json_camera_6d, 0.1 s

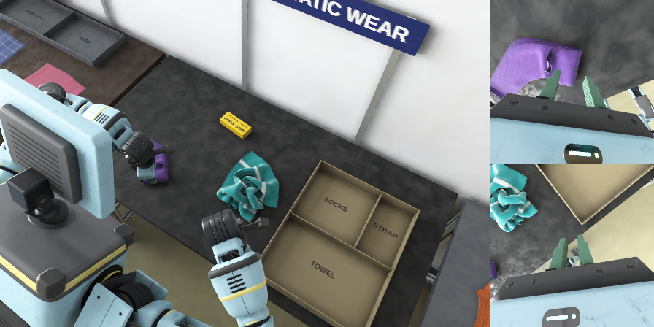R -8 227 1024, 21 41 89, 51 73 -46, 20. L -313 35 1287, -1 38 92, 12 92 -38, 44. Base. Camera 1184, 0 -52 -85
{"right": {"position": [-0.008, 0.227, 1.024], "rotation": [0.832, -0.552, 0.053, 0.512, 0.728, -0.456], "gripper": 0.020}, "left": {"position": [-0.313, 0.035, 1.287], "rotation": [0.992, -0.110, 0.061, 0.125, 0.916, -0.380], "gripper": 0.044}, "base": [0.000, 0.000, 0.000]}

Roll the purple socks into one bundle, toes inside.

{"right": {"position": [-0.008, 0.227, 1.024], "rotation": [0.832, -0.552, 0.053, 0.512, 0.728, -0.456], "gripper": 0.020}, "left": {"position": [-0.313, 0.038, 1.292], "rotation": [0.992, -0.110, 0.061, 0.125, 0.916, -0.381], "gripper": 0.044}, "base": [0.000, 0.000, 0.000]}
